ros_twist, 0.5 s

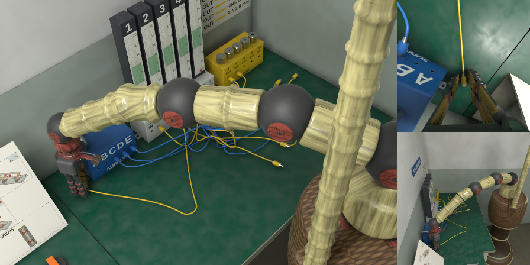R 579 629 22, 3 5 -100, -82 57 0, 26. Base. Camera -370 520 1186, 64 -19 -74, -35 -93 -6

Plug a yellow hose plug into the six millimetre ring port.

twist: {linear: {x: 0.001, y: 0.000, z: 0.000}, angular: {x: -0.01, y: -0.01, z: 0.00}}
gripper: {position: 0.001}
cmd_vel: {linear: {x: 0.000, y: 0.000}, angular: {z: 0.000}}
